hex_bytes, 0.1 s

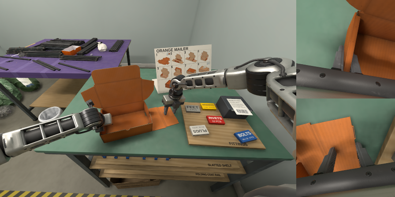R 127 511 440, -8 100 -1, 96 8 27, 46. L -233 500 351, -15 86 49, 96 1 28, 9. Base. Head -15 43. Camera 526, 0 67 74, 100 0 0

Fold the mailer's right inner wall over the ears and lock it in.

7F67E87C2800800800967800800800800800800FEF800800800800800
